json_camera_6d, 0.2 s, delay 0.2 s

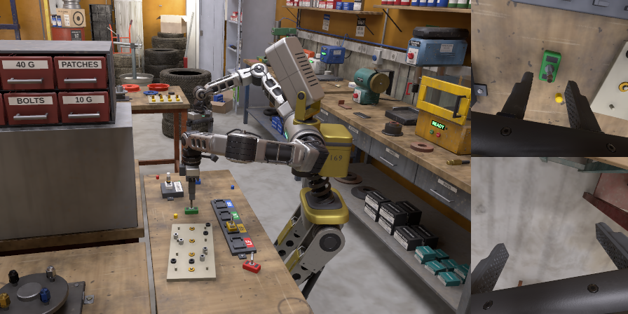R -170 -99 1958, -4 93 36, -76 21 -62, 110. L -160 134 1504, -4 93 36, 15 36 -92, 41. Base. Camera 757, 4 -93 -36
{"right": {"position": [-0.170, -0.099, 1.958], "rotation": [0.652, 0.298, -0.697, -0.757, 0.209, -0.619], "gripper": 0.110}, "left": {"position": [-0.160, 0.134, 1.504], "rotation": [0.987, -0.020, 0.157, 0.154, 0.364, -0.919], "gripper": 0.041}, "base": [0.000, 0.000, 0.000]}

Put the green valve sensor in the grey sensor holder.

{"right": {"position": [-0.170, -0.099, 1.958], "rotation": [0.652, 0.298, -0.697, -0.757, 0.209, -0.619], "gripper": 0.110}, "left": {"position": [-0.163, 0.165, 1.515], "rotation": [0.987, -0.021, 0.157, 0.154, 0.363, -0.919], "gripper": 0.041}, "base": [0.000, 0.000, 0.000]}
